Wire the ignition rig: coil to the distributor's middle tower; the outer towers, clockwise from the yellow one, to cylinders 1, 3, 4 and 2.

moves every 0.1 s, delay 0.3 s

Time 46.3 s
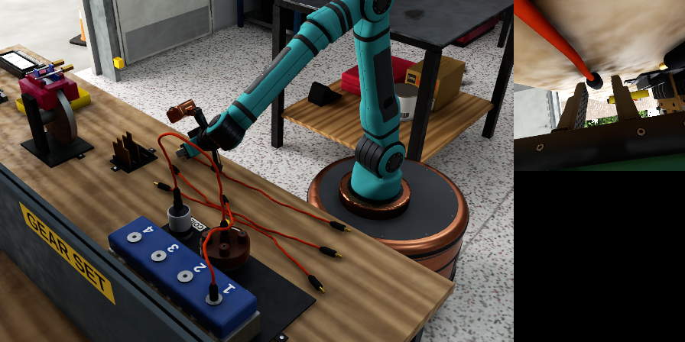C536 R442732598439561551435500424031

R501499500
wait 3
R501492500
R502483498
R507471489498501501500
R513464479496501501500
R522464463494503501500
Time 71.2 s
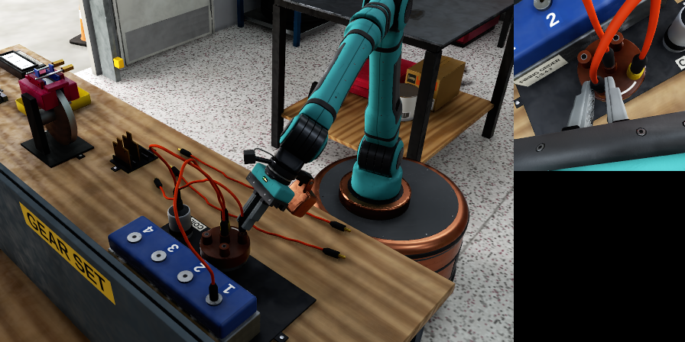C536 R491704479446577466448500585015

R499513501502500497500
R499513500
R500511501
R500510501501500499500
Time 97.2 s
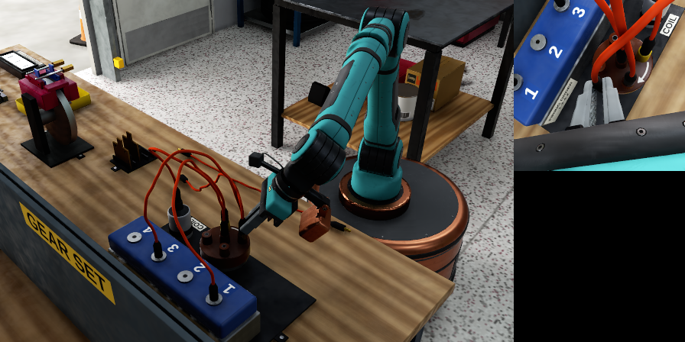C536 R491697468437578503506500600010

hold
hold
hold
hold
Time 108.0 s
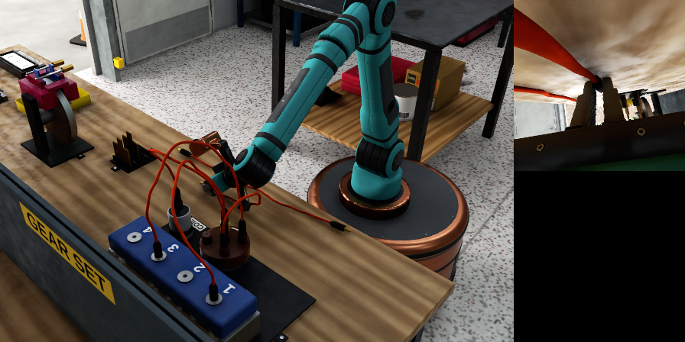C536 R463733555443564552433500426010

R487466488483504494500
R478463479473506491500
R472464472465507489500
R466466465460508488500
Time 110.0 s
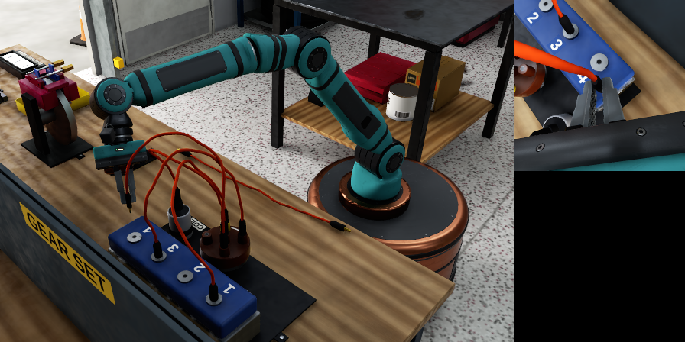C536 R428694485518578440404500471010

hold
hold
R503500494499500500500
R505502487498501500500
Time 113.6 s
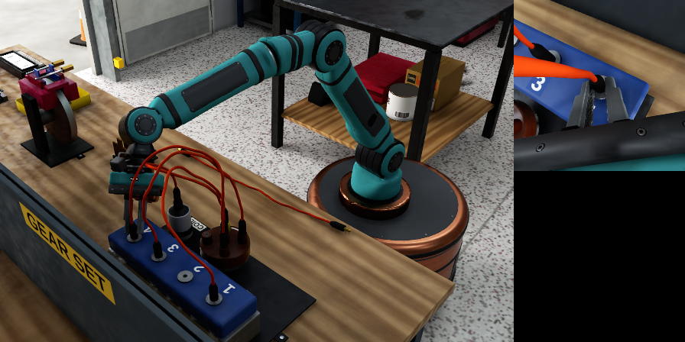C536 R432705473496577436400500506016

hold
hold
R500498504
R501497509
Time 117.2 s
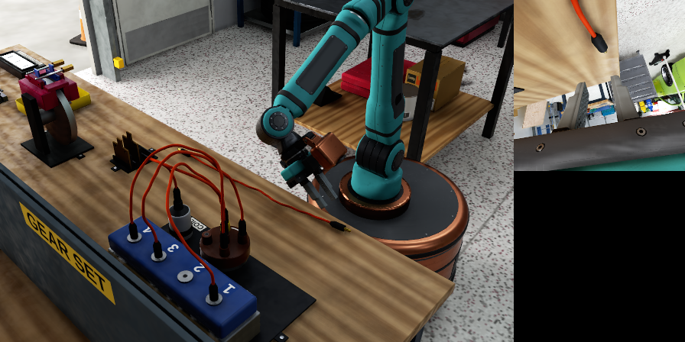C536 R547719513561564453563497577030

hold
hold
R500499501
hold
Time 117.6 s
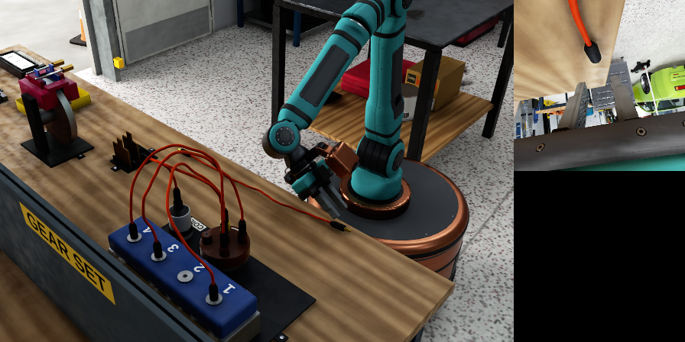C536 R551723512564563456557500582030

R501502501
R501508501
R501515501
R501521500499500499500
R501521501
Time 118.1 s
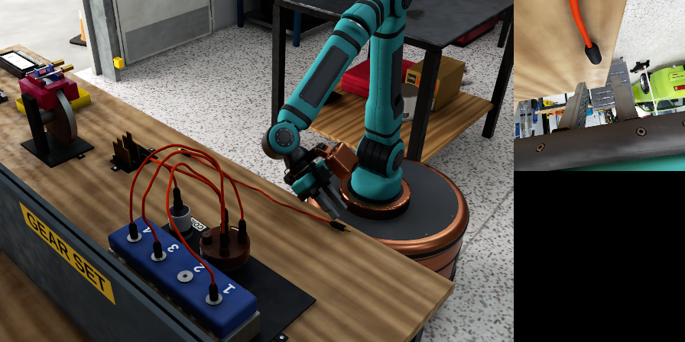C536 R551723512564563456557500582030

R501517501
R501510501
R501504501
hold
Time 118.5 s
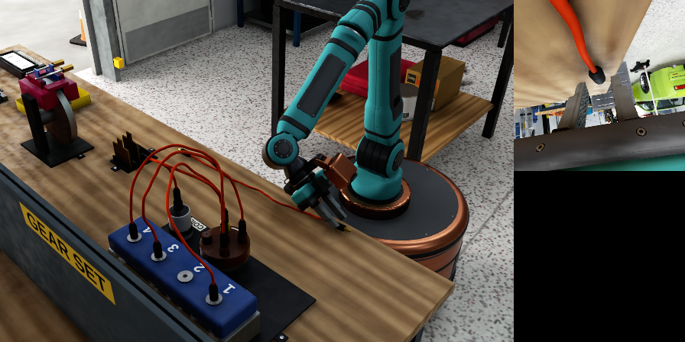C536 R551731512564562455557500582030

hold
R500498501500500500470
hold
hold
hold
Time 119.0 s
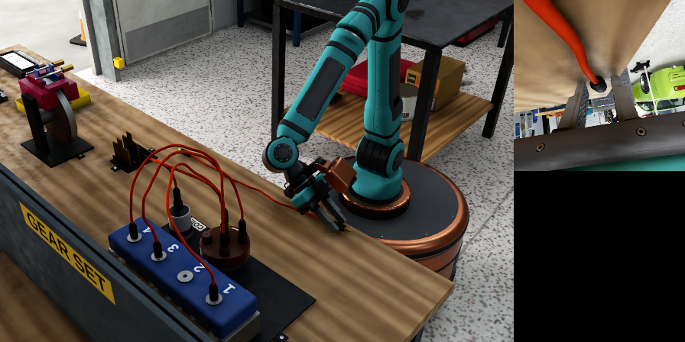C536 R551733512564562455557500582029

hold
hold
R501493501500500501500
R502485499500500502500
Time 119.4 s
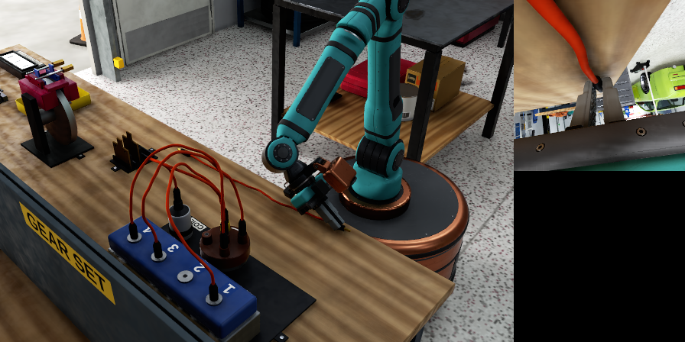C536 R551733512564562456557500582010

R503472493498500506500
R505461485497499511500
R508454474494499519500
R511452465492499525500
R510452456489499529500
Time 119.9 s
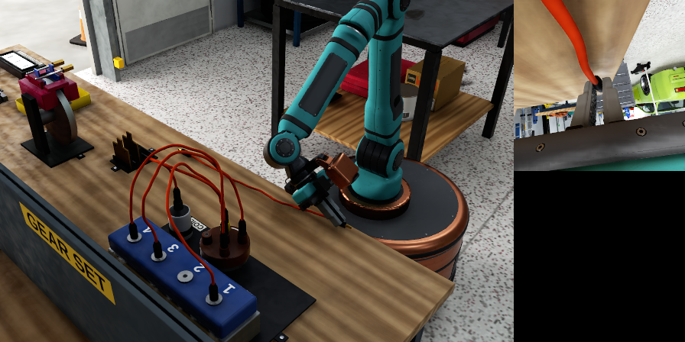C536 R551727510561565455557503582010

R506453449487499532500
R495455444487498535500
R484457442488498537500
R470461441490497538500
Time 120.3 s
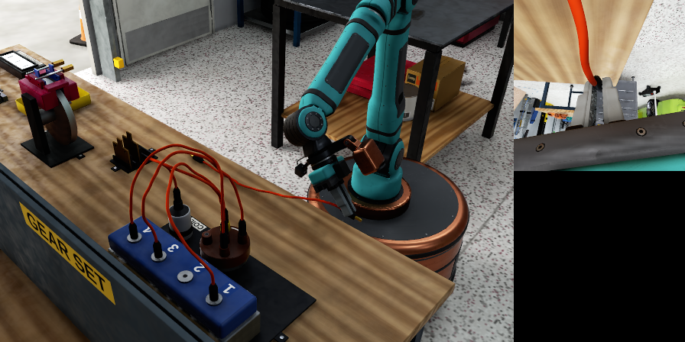C536 R555712498543575450551526582010

R460466443492496537500
R448474449498494534500
R441482456505494531500
R434490464513496527500
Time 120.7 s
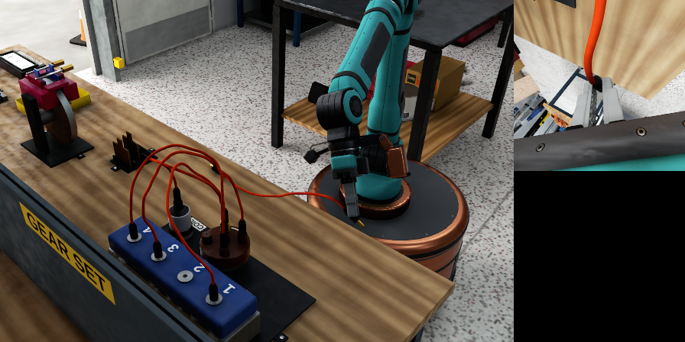C536 R550696477508579439529557577010

R432496471518498524500
R430500478521500521500
R431503483523502519500
R432504487524505517500
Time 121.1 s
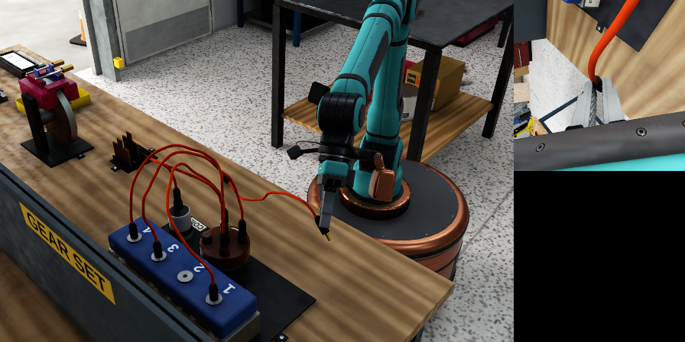C536 R527688457478580443495557582010

R434506489523507516500
R437506491521508515500
R441507492519508514500
R446507494516508512500
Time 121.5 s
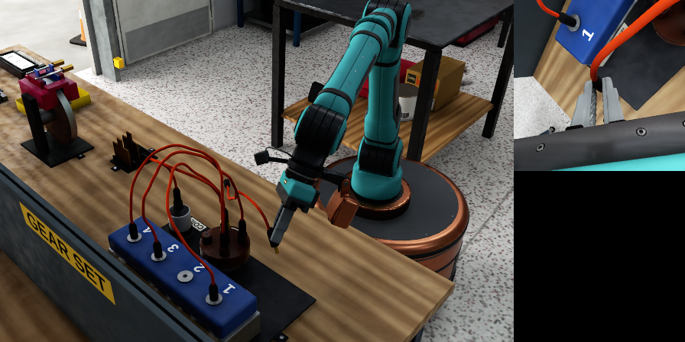C536 R501689449458585468487529595010

R453509496512507510500
R465508498507505507500
R479506500504503504500
R491502501
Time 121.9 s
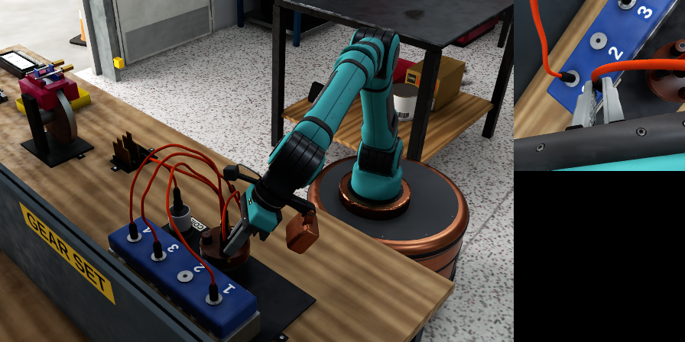C536 R480692445442581492493505600010

hold
hold
hold
R500499501
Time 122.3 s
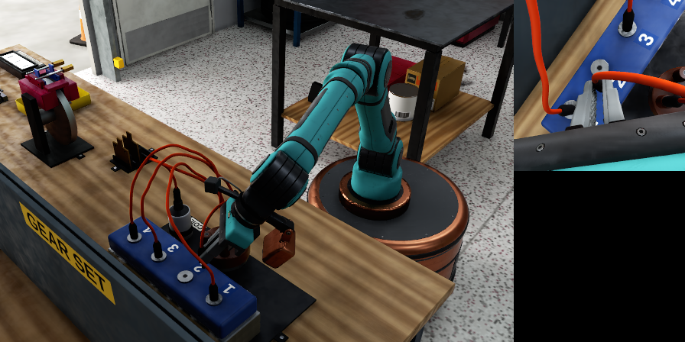C536 R472694444438578498497500600010

R499499501
R492501501
R485503501500500501500
R480505501
R479505501
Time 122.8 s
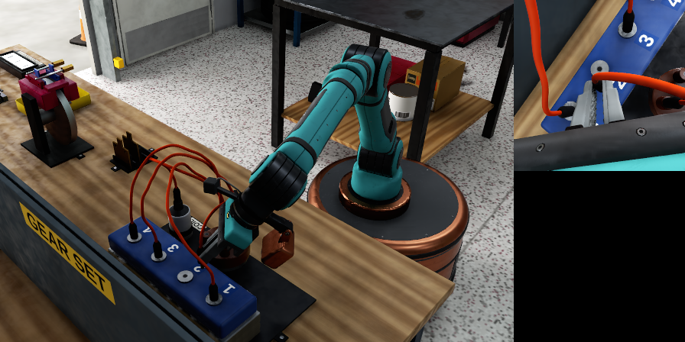C536 R471695444438578498497500600010

R485505501
R491506501
R497507501
R499507502500498500500
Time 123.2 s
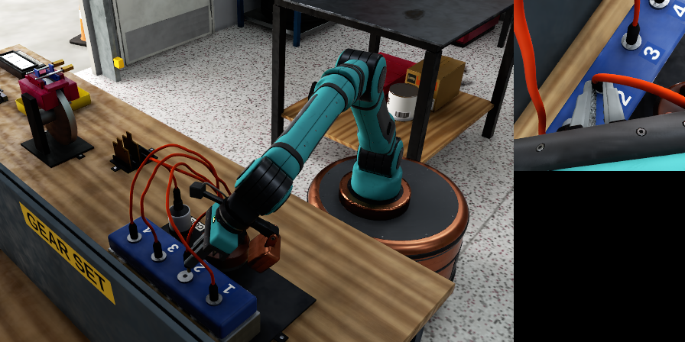C536 R464697444437578498497500600011

R500506502500492500500
R501503502499485500500
R501504502499481500500
R500504502500480500500
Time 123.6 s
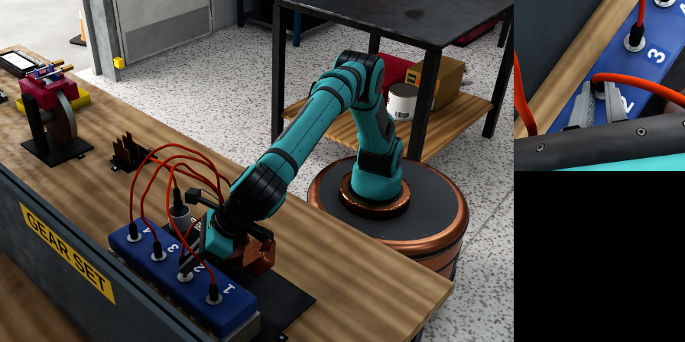C536 R463701444437578496493500600014

R500507501501482500500
R500509501501487499500
R500510501501492498500
R500511501
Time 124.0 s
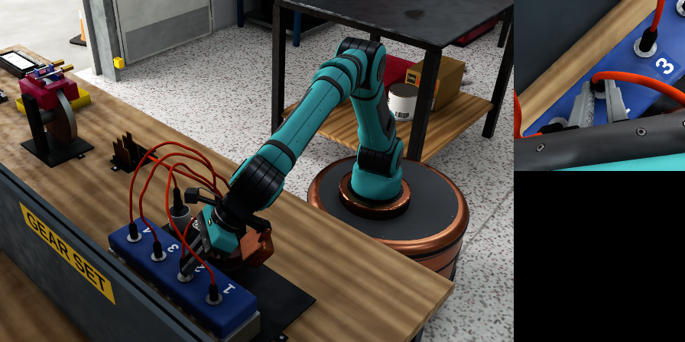C536 R463702444439577482472500596015

R499512501501499497500
R499513501
R499512501
hold
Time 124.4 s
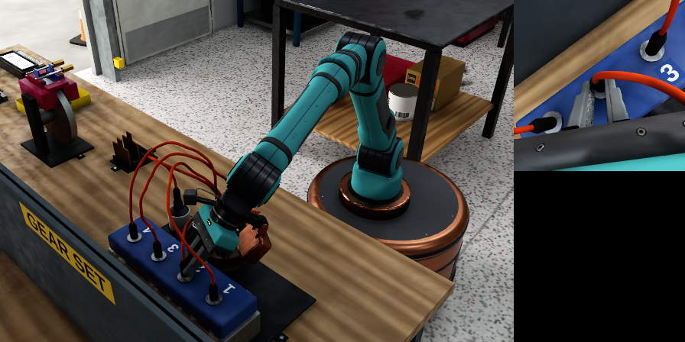C536 R463703444441577476462501593015

hold
R499510501502500497500
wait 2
R500510501501501498500
hold
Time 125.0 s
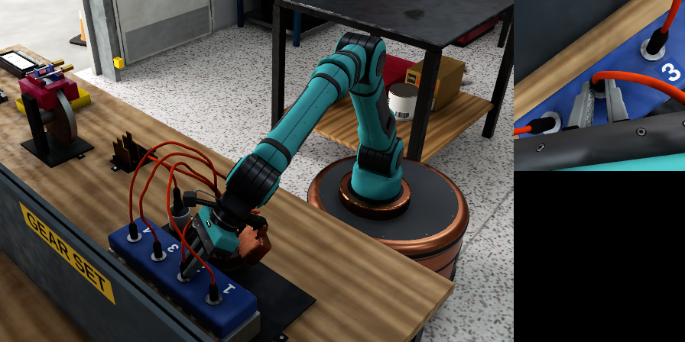C536 R463704444442578476462501593015

hold
hold
R500503501501500499500
R500498501500500500500
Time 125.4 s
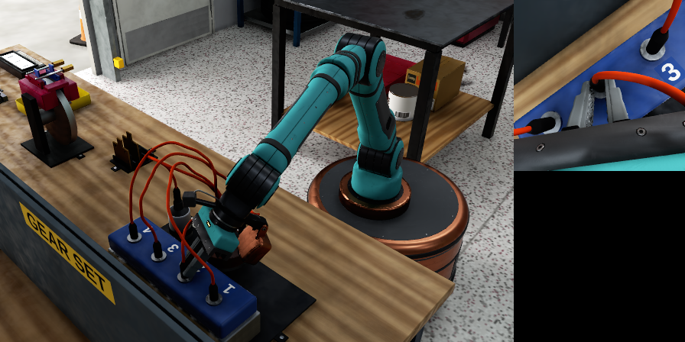C536 R463704444442578476463500593015

R500496501
hold
hold
R500495502
R500494502
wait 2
R501498502
hold
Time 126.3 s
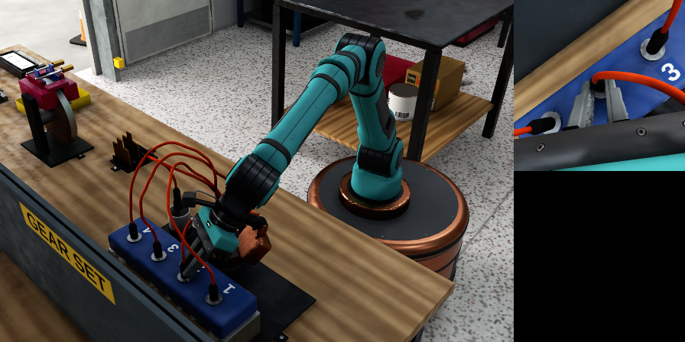C536 R463704444442578477463500593015

R501498501500500500500
hold
R500498501500500500500
hold
hold
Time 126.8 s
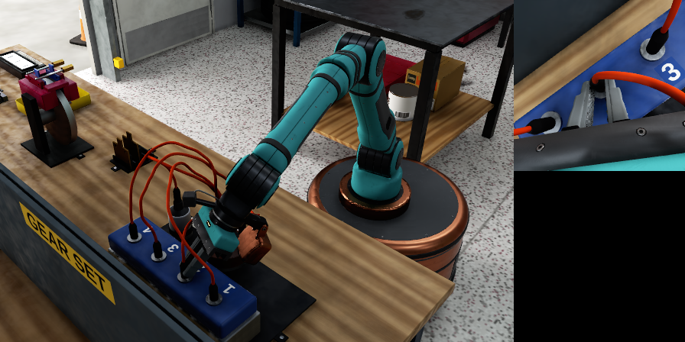C536 R463704444442578477463500593015

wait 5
R501498501500500500512
hold
hold
hold
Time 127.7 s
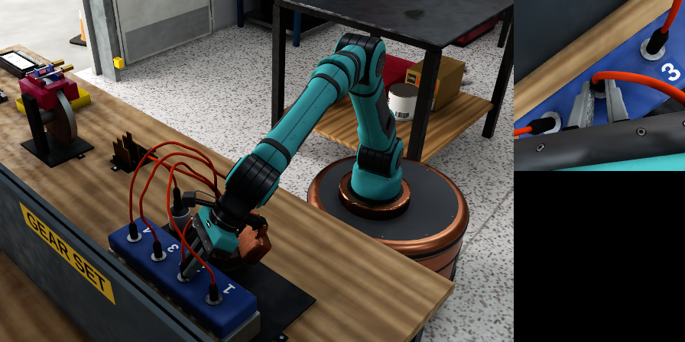C536 R463704444442578477463500593021

hold
R504496503
R510494506
R523493510
R535494515
R548495519
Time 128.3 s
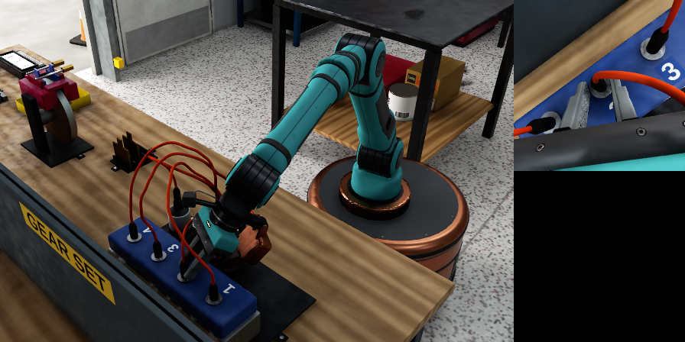C536 R463704444442578477463500593027

R555495522499501500500
R559496526496504499500
R559496530492509497500
R550495535484518495500
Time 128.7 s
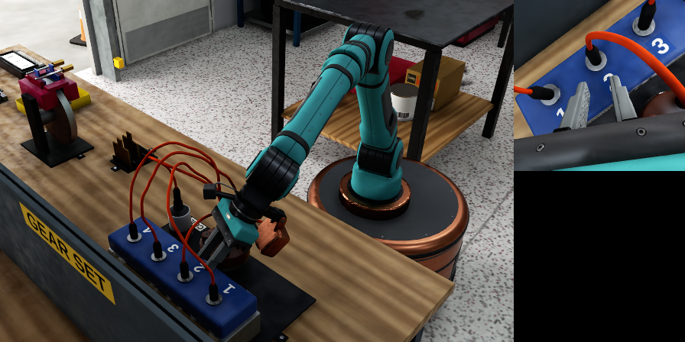C536 R478702450442578477463500593027

R538494536478526492500
R524495530478525492500
R514496520483519493500
R506498511491510496500
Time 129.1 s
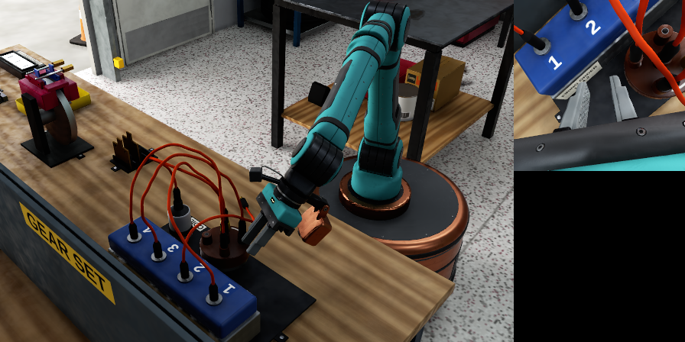C536 R496701460441577475474511596027

hold
hold
hold
hold
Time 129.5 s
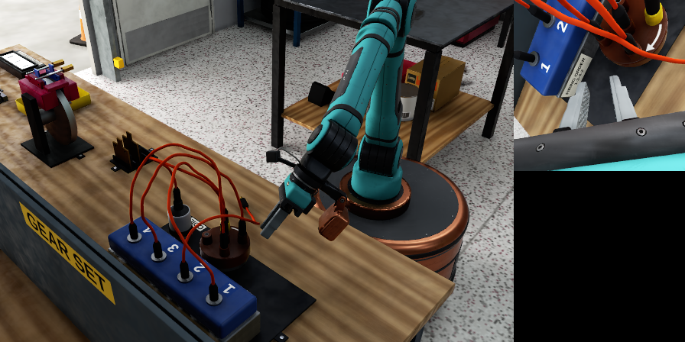C536 R503700469441576473502535594027

R500497505496505499503
R500495511491511498500
R500492520483520496500
R500489528476528494500
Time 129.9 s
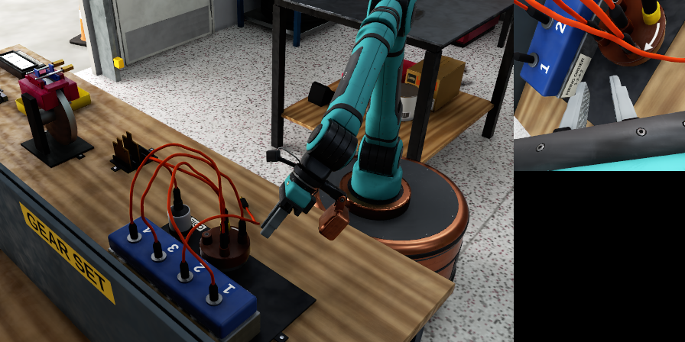C536 R502700469441576473504536593028

R500488533471533492500
R500489535469535491500
R500490536468536490500
R499490536467537490500
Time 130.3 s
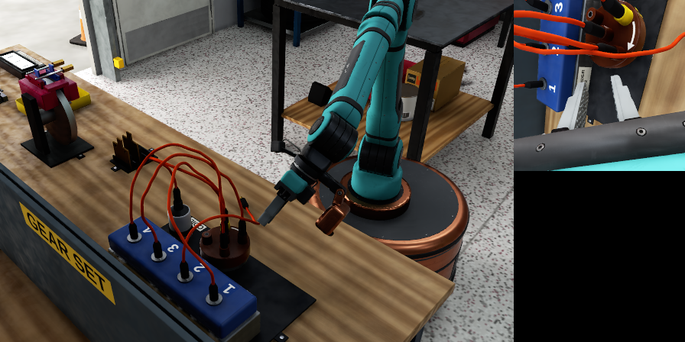C536 R502697478438573472536558573030

R498493536468538490500
R497496535469540490500
R496501533471541490500
R495504532473543490500
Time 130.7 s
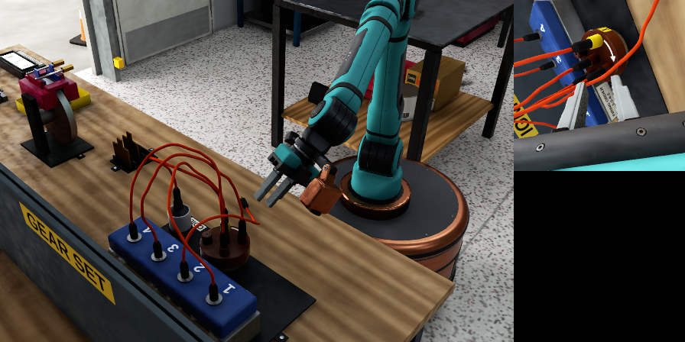C536 R501694491435571473568571519030

R494508531475545491500
R494510531476546492500
R493513529478547494500
R493515528480548496500
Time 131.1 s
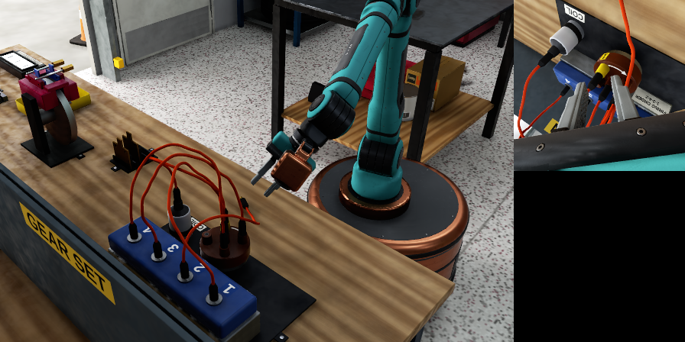C536 R499695502432572483572559462030

R492517527483550499500
R493519526485551501500
R493520526487551503500
R493521526489551505500
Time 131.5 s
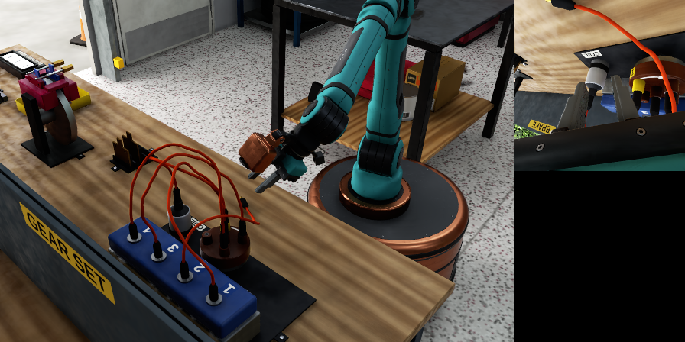C536 R496702514435575507528533410030

R492522527491551509500
R492524528493550511500
R493526529496547514500
R493527528498542514500
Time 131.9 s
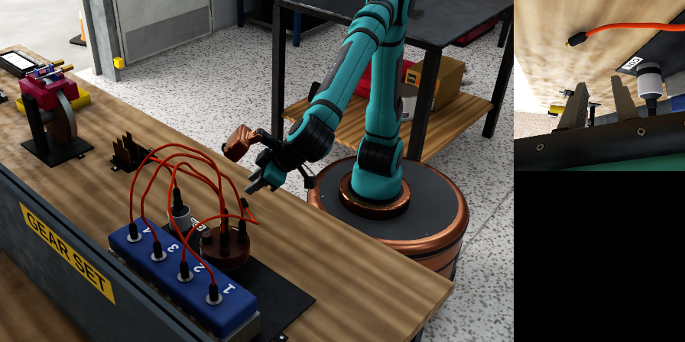C536 R493710524445575536463516409030

R495523522499530511500
R497517515500516506500
R499508509500506502500
hold
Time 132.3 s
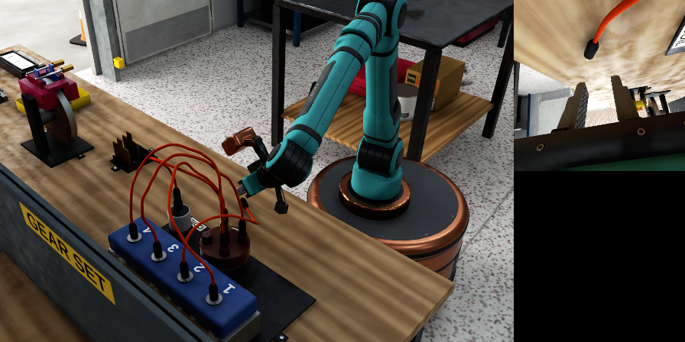C536 R490720533458569559419501441030

hold
hold
R501505500
R501512500
